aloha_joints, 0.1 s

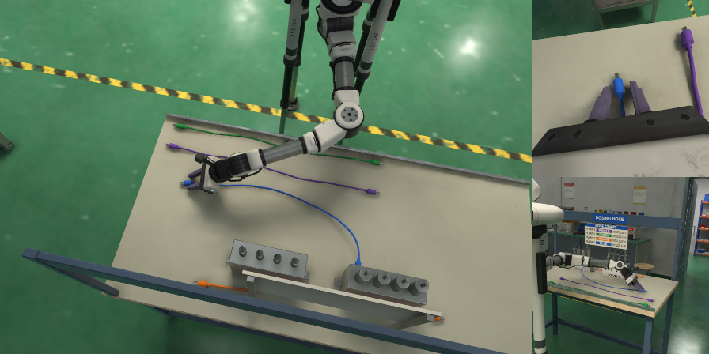R joints -21 84 94 81 73 40 30, 819 -368 878, 13 -74 -66, -98 -18 1, 34. Torso joints 623. Base. Camera 1310 -17 2149, -40 -8 -91, -22 98 1
[-0.361, 1.458, 1.642, 1.417, 1.277, 0.703, 0.519, 0.30, 0.623, 0.000, 0.000, 0.000]

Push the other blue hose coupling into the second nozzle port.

[-0.362, 1.459, 1.642, 1.418, 1.277, 0.703, 0.519, 0.00, 0.623, 0.000, 0.000, 0.000]
